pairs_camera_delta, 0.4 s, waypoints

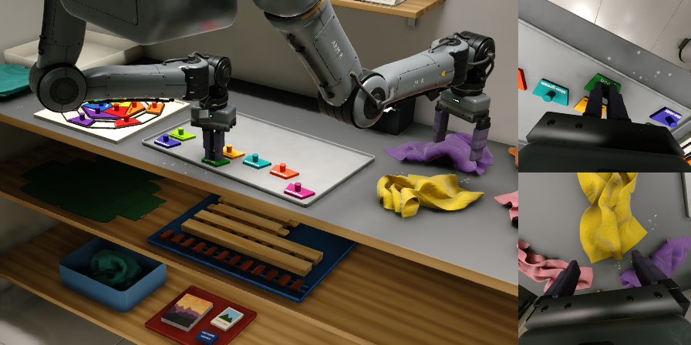R 423 -58 1521, -2 89 46, -54 -40 74, 94. L -106 -44 1686, -1 89 46, -94 -17 30, 14. Base. Camera 768, 2 -89 -46

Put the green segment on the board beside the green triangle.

R: position x=+0 y=+0 z=+0 | L: position x=+0 y=-7 z=-4 grip=-14 | base forward=+0 left=+0 turn_left=+0.0
